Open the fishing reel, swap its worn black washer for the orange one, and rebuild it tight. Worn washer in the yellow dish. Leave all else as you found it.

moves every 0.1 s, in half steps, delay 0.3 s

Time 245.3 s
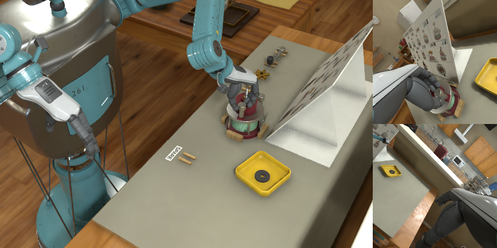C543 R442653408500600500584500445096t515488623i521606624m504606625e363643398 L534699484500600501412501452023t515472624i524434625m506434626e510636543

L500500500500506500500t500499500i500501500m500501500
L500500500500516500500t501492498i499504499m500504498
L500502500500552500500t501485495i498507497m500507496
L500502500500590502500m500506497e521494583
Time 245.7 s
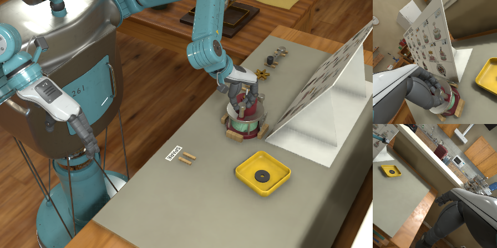C543 R442653408500600500584500445096t515488623i521606624m504606625e363643398 L534699484501600501411501454016t515470625i524438626m506439626e510636544

L500500500498610502500t501487496
L500500500498614500500t501486495i499508497m499507497e521512606
L500502500500614500500t501484495
L500500502500612500500t501482493i499510497m500508496
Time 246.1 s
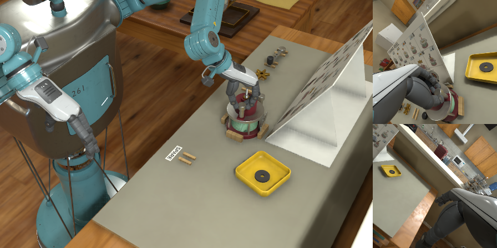C543 R442653408500600500584500445096t515488623i521606624m504606625e363643398 L534699484500600500400500508014t516468624i523438625m507439625e514635558

L500500502500602500500t501482494e509536570
L500500500498592500500
L500500500500588502500m499509496
L500500500500586500500
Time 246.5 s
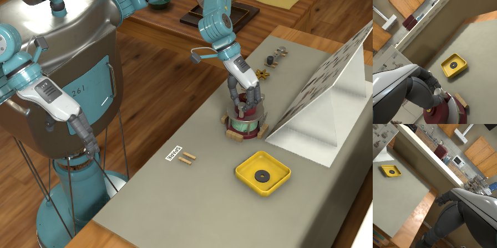C543 R442653408500600500584500445096t515488623i521606624m504606625e363643398 L534699485501600500436500577013t516467624i524438625m506439625e517642576

L500500500500586500500
L500500500500588500500
L500500500500594500500
L500500500500602500500
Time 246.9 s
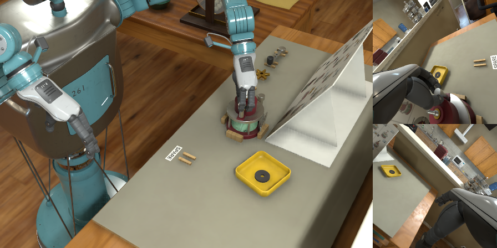C543 R442653408500600500584500445096t515488623i521606624m504606625e363643398 L534699485500600500493500600013t516467624i524438625m506439625e519650579

L500502500500608498500e501520401
L500502500500610498500
L500500500500608498500
L500500500502592500500
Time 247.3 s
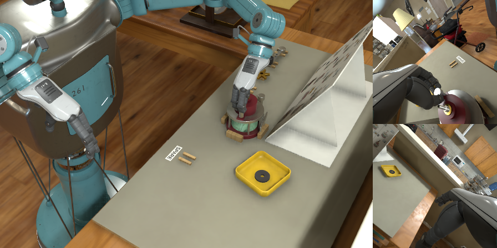C543 R442653408500600500584500445096t515488623i521606624m504606625e363643398 L535699484500600500561501579013t516467624i524438625m506439625e520657564

L498500500502554500500
L498500502
hold
hold
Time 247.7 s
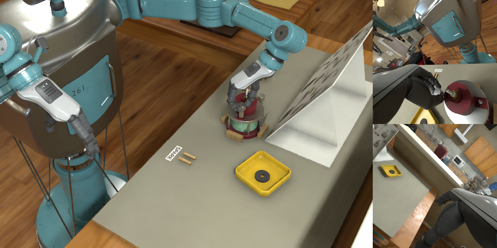C543 R442653408500600500584500445096t515488623i521606624m504606625e363643398 L534699484498600499596502528013t516467624i524439625m506440625e515658541

L502500500t500488496i499506498m500505498
L502498500500490498500t500497500i500501500m500501500
L502498500501454496500t500501500i500499500m500499500e525494574
L504498502500416498500t500501500i500499500m500499500
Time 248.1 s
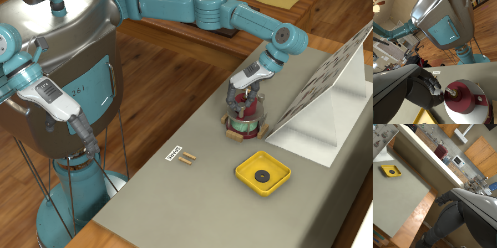C543 R442653408500600500584500445096t515488623i521606624m504606625e363643398 L534699484498600500596502527013t515468624i524439625m506440625e515658540

L501498504500394500500t500502500i499498500m500498500
L502496502500386500500t500502500i500498500m500498500e514486627
L500494500498390500500t500503499i500498499m500498499
L500496500498396500500e491456584
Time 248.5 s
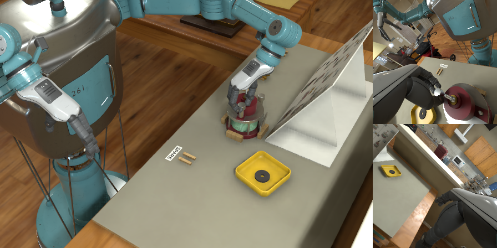C543 R442653408500600500584500445096t515488623i521606624m504606625e363643398 L535699484500600500571499570018t515470624i525436626m506437625e520658560

L500496502498402500500t500501500
L500498502496408499500m500499500
L500500500496412499500t500500501i499500501m500499501e484446514
L500500498498414500500m501499501
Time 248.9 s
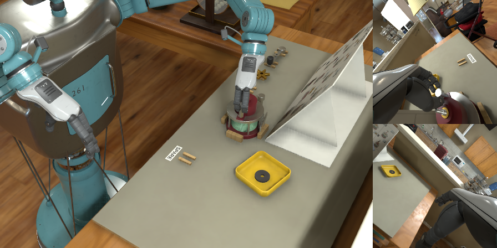C543 R442653408500600500584500445096t515488623i521606624m504606625e363643398 L535698485500600501502499600022t515472624i525434625m506436624e519649577

L498498498500414500500t500501500e491464477
L498500500500408500500m501499500e501492464
L500500498498398500500i500499500
L500500498498388500500
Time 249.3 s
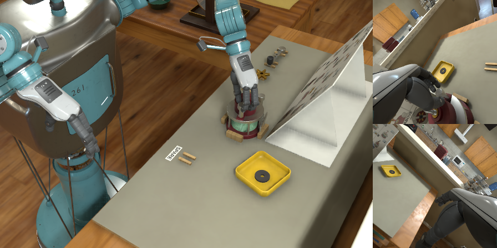C543 R441653408500600500584500445096t515488623i521606624m504606625e363643398 L534698485500600500443500582023t515472624i524434626m506434625e516640577

L500502498500384500500e485474401
L500504498500384500500
L500504498502384500500e470486389
L498504500502398500500
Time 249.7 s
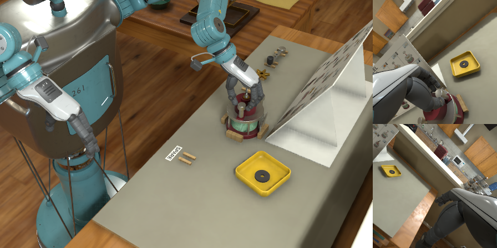C543 R441653408500600500584500445096t515488623i521606624m504606625e363643398 L534698484500600499402500518024t515473624i524433626m507434625e515637562

L496500499502440500500
hold
hold
hold
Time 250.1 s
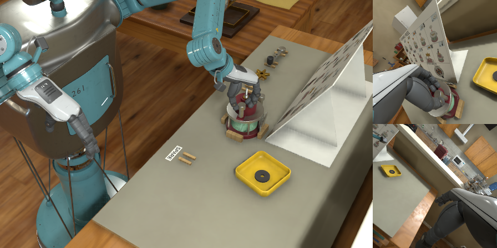C543 R442653408500600500584500445096t515488623i521606624m504606625e363643398 L534699484500600500412500453025t515473624i524433626m507434625e511636544

hold
hold
Lt500499500i500502500m500501500
Lt500495500i500506500m500505500
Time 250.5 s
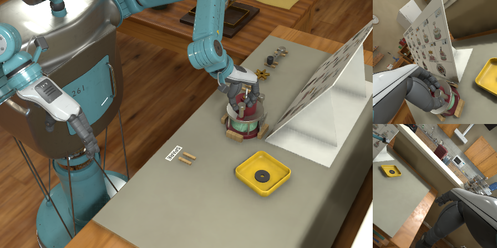C543 R442653408500600500584500445096t515488623i521606624m504606625e363643398 L534699484500600500412500452025t515473624i524433626m507434625e511636544

hold
L498500500500502500500t500496500i500506500m500505500
L500500500500506500500t500501500i500506500m500505500
L500500500500516500500t501497499i500503499m500502499
L500502500500552500500t501488497i499505498m499505498e510490544
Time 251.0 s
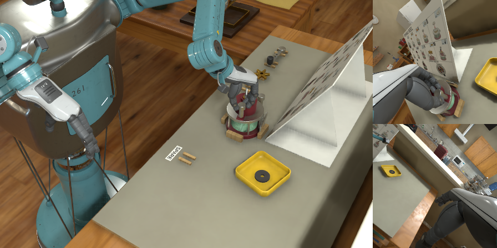C543 R442653408500600500584500445096t515488623i521606624m504606625e363643398 L534699484500600500412500452017t515470624i524438626m507438626e511636544

L498502500500590500500t502480494i498507496m499507496
L500500502500610500500t501480493i498509496m499508496
L500500502500614500500i498510497m500509496e522514608
L502500502498614502500t500482494
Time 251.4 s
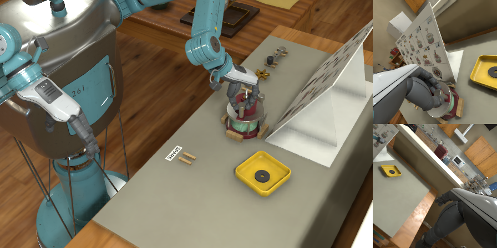C543 R441653408500600500584500445096t515488623i521606624m504606625e363643398 L534699484500600501401500487014t516469624i524440625m506439625e513635552

L502500502498612502500i498510497e512532592
L502500502498602500500
L502500502500592500500
L502500502500588500500
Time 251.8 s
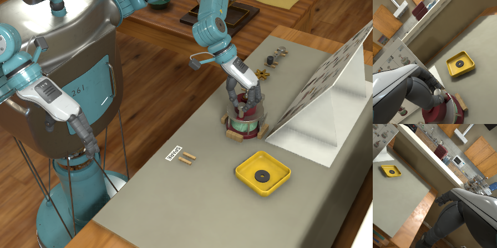C543 R442653408500600500584500445096t515488623i521606624m504606625e363643398 L534699484500600500423500564013t516468624i524440626m506439625e516640573

L502500502500586502500
L504500502500584502500
L504502501500588502500
L504502501500594500500
